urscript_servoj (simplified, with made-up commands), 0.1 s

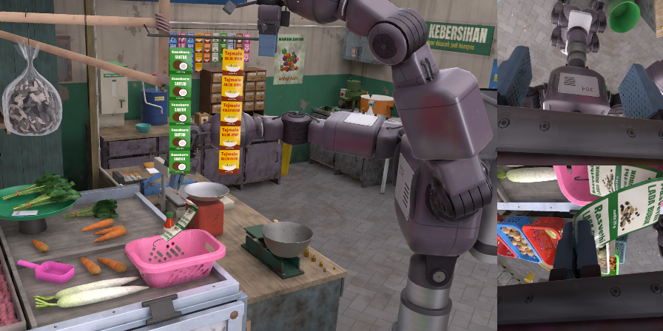R joints 86 36 -80 41 -78 68 -106, 816 -199 1149, 25 20 -95, -76 -56 -32, 2. L joints 153 38 -128 58 -22 105 -146, 526 68 1617, 0 0 -100, 0 -100 0, 94. Torso joints 319. Camera 455 1396 1727, 7 -95 -30, -99 -9 5
right: servoj([1.5090, 0.6318, -1.3893, 0.7170, -1.3539, 1.1930, -1.8520])
right: rq_move(250)
left: servoj([2.6695, 0.6555, -2.2265, 1.0047, -0.3871, 1.8347, -2.5401])
left: rq_move(0)
set_torso([0.319])

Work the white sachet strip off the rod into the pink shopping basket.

right: servoj([1.5113, 0.6249, -1.3911, 0.7048, -1.3537, 1.2011, -1.8559])
right: rq_move(255)
